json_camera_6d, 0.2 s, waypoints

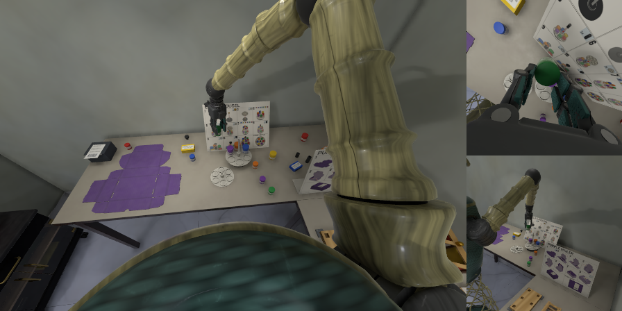R -80 -150 870, 0 66 75, 83 -42 37, 41. Base. Camera 781, 0 -65 -76
{"arm": {"position": [-0.080, -0.150, 0.870], "rotation": [-0.561, -0.626, 0.542, 0.828, -0.421, 0.370], "gripper": 0.041}, "base": [0.000, 0.000, 0.000]}

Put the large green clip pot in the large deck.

{"arm": {"position": [-0.080, -0.150, 0.870], "rotation": [-0.568, -0.622, 0.539, 0.823, -0.429, 0.373], "gripper": 0.038}, "base": [-0.012, 0.000, -0.059]}
